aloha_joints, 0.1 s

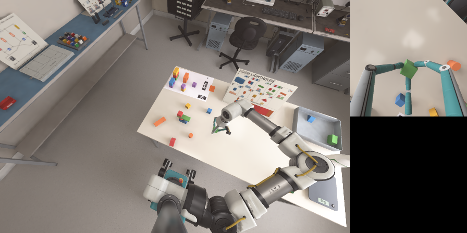R joints 120 42 -119 102 -76 75 139, 520 -148 98, 0 -1 -100, -9 100 -1, 34, tips 0 -21 199, 21 11 199, -23 12 199. Torso joints 266. Camera 130 14 988, 38 16 -91, 38 -93 -1
[2.087, 0.734, -2.075, 1.778, -1.326, 1.307, 2.418, 0.20, 0.000, -0.021, 0.199, 0.021, 0.011, 0.199, -0.023, 0.012, 0.199, 0.266]

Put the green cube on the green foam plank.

[2.080, 0.569, -2.031, 1.710, -1.261, 1.307, 2.556, 0.11, 0.000, -0.016, 0.198, 0.012, 0.008, 0.197, -0.013, 0.008, 0.197, 0.268]
